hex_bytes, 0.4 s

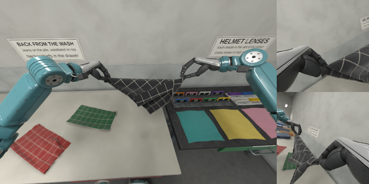R 221 254 393, -62 78 -6, -59 -42 69, 0, tips 14 45 122, 17 57 125, 4 53 124. L -150 265 390, 44 85 28, -8 35 -93, 0, tips 14 -44 124, 22 -52 125, 5 -50 125. Base. Head 0 42. Camera 1500, 0 67 74, 100 0 0

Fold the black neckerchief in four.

6B271EA3E7AA9A5A6CFFF8008008008008008008008008009C77086499705F4904FFF800800800800800800800800800800800800800800
